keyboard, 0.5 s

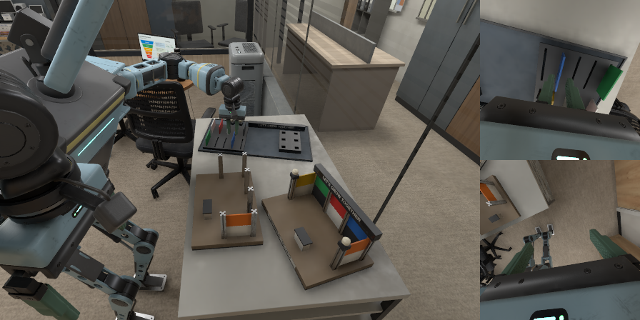R -186 305 164, 0 100 1, -9 1 -100, 110. L -28 614 954, 0 100 0, -99 0 14, 23. Base. Camera 699, 0 63 77, 100 -1 0

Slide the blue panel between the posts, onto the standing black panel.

L> f26 s1
